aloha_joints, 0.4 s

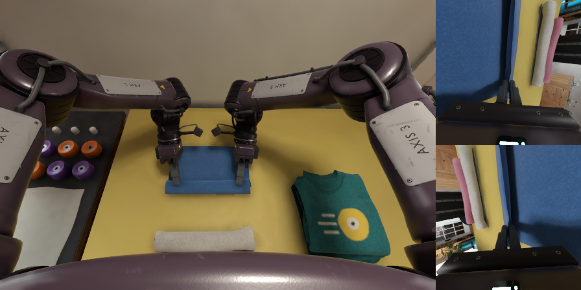R joints 91 3 -135 65 -66 60 59, 397 -65 817, -69 11 -72, 72 0 -69, 4. L joints 89 12 -131 66 -76 54 47, 396 129 816, -68 -11 -72, -73 0 69, 4. Torso joints 719. Base. Head 0 56. Camera 128 1 1418, 55 0 -83, 0 -100 0
[1.561, 0.213, -2.288, 1.159, -1.324, 0.935, 0.823, 0.04, 1.589, 0.056, -2.354, 1.134, -1.150, 1.049, 1.032, 0.04, 0.719, 0.000, 0.000, 0.000, 0.000, 0.979]

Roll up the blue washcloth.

[1.560, 0.132, -2.386, 1.068, -1.303, 1.048, 0.786, 0.00, 1.572, -0.001, -2.416, 1.048, -1.150, 1.134, 0.992, 0.00, 0.718, 0.000, 0.000, 0.000, 0.000, 0.978]
